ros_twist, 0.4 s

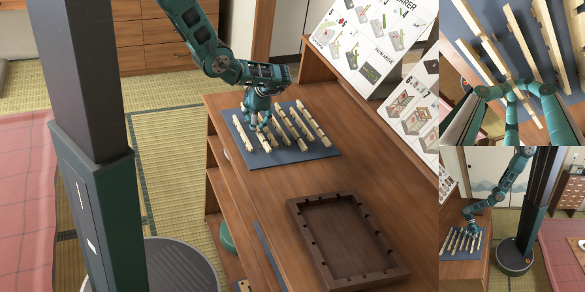R 461 -13 812, 1 0 -100, 10 -99 0, 3, tips 0 -6 151, 14 8 152, -5 3 152. Base. Camera -449 -806 1724, 53 56 -64, 75 -66 4

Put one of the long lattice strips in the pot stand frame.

twist: {linear: {x: -0.007, y: -0.149, z: 0.065}, angular: {x: 0.03, y: -0.16, z: 1.24}}
gripper: {position: 0.023}
thumb: {thumb_x: 0.000, thumb_y: 0.000, thumb_z: 0.000}
index: {index_x: 0.000, index_y: 0.000, index_z: 0.000}
middle: {middle_x: 0.000, middle_y: 0.000, middle_z: 0.000}
cmd_vel: {linear: {x: 0.000, y: 0.000}, angular: {z: 0.000}}
